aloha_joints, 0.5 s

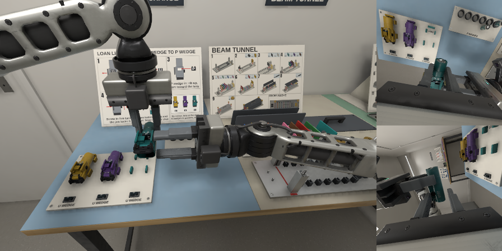R joints 66 52 -81 118 -11 23 -6, 372 20 168, 2 100 1, -1 1 -100, 40. L joints 103 22 -82 96 103 -101 75, 411 47 180, 1 0 -100, -2 -100 0, 28. Torso joints 368. Base. Camera 127 -10 396, 80 -9 -59, -11 -99 0
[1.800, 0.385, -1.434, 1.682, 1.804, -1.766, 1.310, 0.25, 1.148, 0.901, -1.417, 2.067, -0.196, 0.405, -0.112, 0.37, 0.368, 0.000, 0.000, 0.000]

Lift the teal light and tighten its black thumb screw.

[1.801, 0.385, -1.430, 1.681, 1.813, -1.769, 1.308, 0.00, 1.138, 0.924, -1.410, 2.113, -0.199, 0.377, -0.107, 0.36, 0.368, 0.000, 0.000, 0.000]
